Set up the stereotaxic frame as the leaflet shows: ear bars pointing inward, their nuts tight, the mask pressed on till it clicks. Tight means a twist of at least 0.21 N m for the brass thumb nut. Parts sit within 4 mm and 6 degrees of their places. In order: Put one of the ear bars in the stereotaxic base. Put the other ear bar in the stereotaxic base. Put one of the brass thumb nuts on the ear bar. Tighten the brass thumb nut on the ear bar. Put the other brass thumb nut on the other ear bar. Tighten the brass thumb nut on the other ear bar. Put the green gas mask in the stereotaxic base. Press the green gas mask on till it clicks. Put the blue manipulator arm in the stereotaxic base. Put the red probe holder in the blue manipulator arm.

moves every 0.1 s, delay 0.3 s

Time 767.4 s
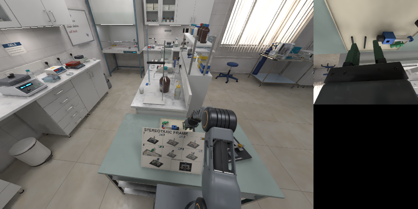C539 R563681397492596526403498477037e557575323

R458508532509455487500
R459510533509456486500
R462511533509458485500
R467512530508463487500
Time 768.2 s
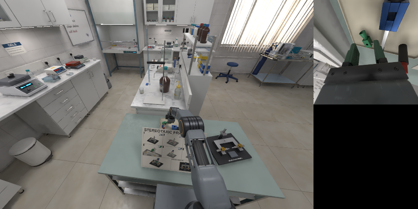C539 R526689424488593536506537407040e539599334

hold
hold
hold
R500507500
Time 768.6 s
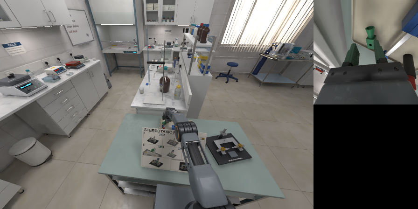C539 R521694429488592538529540413040e537610335

R501514499
R501517499
R500516500500501500500
R500514500
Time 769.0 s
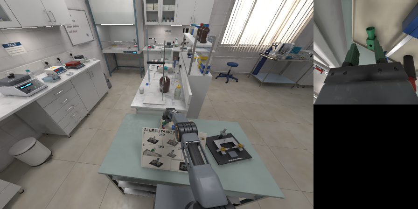C539 R521695430488592538529540413040e537610336

R500511500
R500506500
R500502500
hold
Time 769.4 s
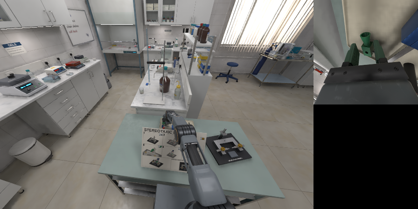C539 R521702429488592538528540413040e537616336

R500500500500500500460
hold
hold
hold
hold
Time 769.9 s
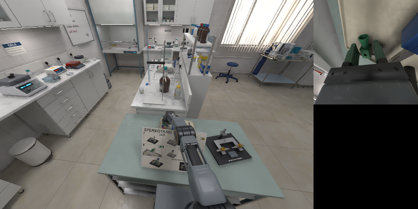C539 R521703429488592538528540413040e537618336

hold
hold
hold
R501493500
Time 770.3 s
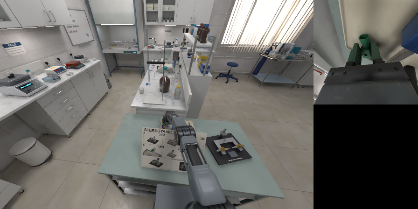C539 R521703430488592538528540413027e537618336

R504484499499501500500
R515476494498506501500
R527472487497511502500
R538469482496514503500
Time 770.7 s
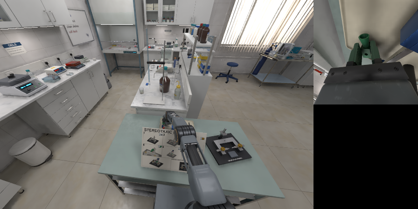C539 R521701429488592538528540413024e537616336

R544470478494517503500
R547472476493519503500
R548473476494519503500
R549475476495519502500
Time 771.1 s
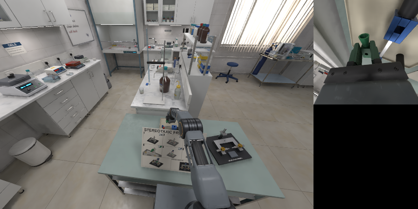C539 R532690424491593536514537408024e542599334

R550476475494520502500
R551477474494520502500
R551478475495521501500
R551480475496521500500
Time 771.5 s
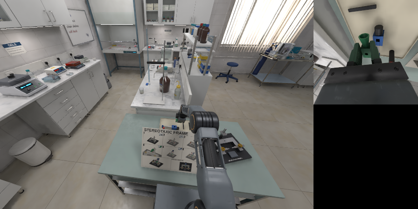C539 R553678414496595530485529405024e551583328

R552482474496521500500
R553484474496522500500
R553485474496522500500
R553487474496522500500
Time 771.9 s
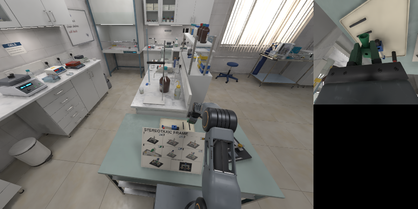C539 R575668403502597523456522413024e560574321

R554490473497522499500
R554495473498522498500
R554499473498522498500
R553506474498522498500
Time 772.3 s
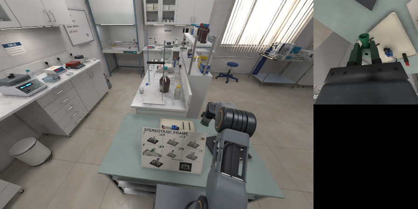C539 R599662392508598515429517431024e568569315

R551514475498521498500
R544525479499518497500
R535533483499515497500
R522534489500509498500
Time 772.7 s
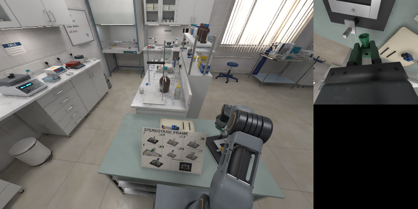C539 R623662380514599509411517458024e578571312

R512530494500505499500
R505523497
R502518499
R501515500
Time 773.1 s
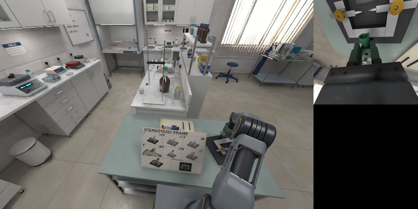C539 R638674372519598503404519479024e586579313

R501512500
R500507500
hold
hold
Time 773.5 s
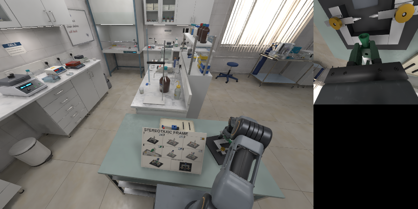C539 R640683372519598503404519481024e589585315

R500502500500501500500
R501504499
R501506499
R500508500
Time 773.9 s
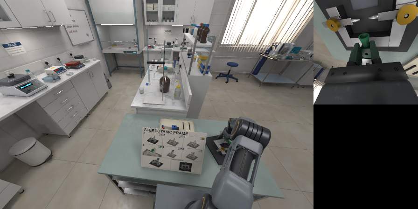C539 R640685372519598503404519481024e589586315

R500508500
R500507500
R500506500
R500506500
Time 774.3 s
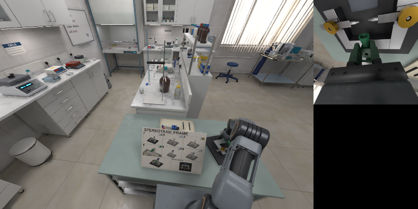C539 R640688371519598503404519482024e590588316

hold
R500501500
hold
hold
